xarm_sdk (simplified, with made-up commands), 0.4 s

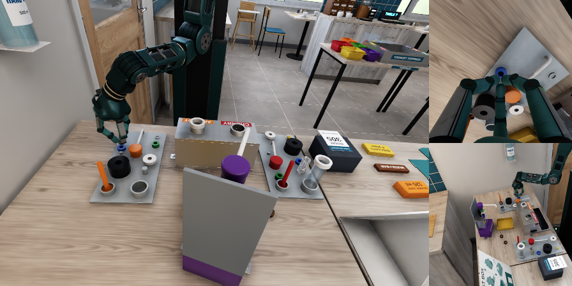R 321 -273 52, 0 0 -100, -6 100 0, 5, tips 0 -10 152, 9 5 151, -10 6 151. Base. Camera 898 -80 505, -77 15 -62, 12 99 10
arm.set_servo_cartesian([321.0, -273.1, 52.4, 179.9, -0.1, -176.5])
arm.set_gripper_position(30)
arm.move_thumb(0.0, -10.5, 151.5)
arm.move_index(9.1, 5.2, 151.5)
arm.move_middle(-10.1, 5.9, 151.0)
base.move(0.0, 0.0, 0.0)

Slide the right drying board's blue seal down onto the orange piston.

arm.set_servo_cartesian([318.2, -274.4, 31.1, 179.9, -0.1, -177.0])
arm.set_gripper_position(2)
arm.move_thumb(0.0, -11.5, 152.7)
arm.move_index(10.0, 5.6, 152.4)
arm.move_middle(-10.1, 5.3, 152.1)
